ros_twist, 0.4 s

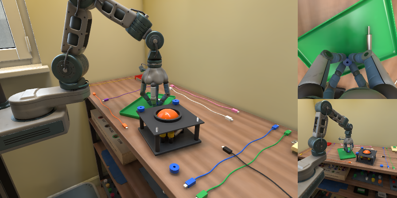R 506 -198 30, 0 0 -100, 74 -67 -1, 18, tips 0 -18 157, 18 0 157, 0 19 157, -19 0 156. Base. Camera 95 -787 345, 50 78 -38, 83 -55 -3

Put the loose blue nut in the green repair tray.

twist: {linear: {x: 0.002, y: 0.000, z: -0.015}, angular: {x: -0.01, y: 0.00, z: -0.01}}
gripper: {position: 0.003}
thumb: {thumb_x: 0.000, thumb_y: -0.007, thumb_z: 0.005}
index: {index_x: 0.015, index_y: 0.000, index_z: 0.010}
middle: {middle_x: 0.000, middle_y: 0.013, middle_z: 0.007}
ring: {ring_x: -0.010, ring_y: 0.000, ring_z: 0.008}
cmd_vel: {linear: {x: 0.000, y: 0.000}, angular: {z: 0.000}}
